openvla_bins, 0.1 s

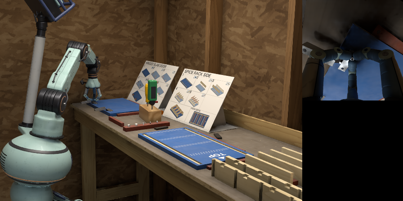R -368 5 2676, 0 98 20, 88 -9 47, 5, tips 0 -11 132, 9 5 132, -10 5 132. Base. Camera 548, 0 -98 -19

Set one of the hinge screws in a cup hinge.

128 129 128 128 128 128 0 128 128 128 128 128 128 128 128 128 128 128 128
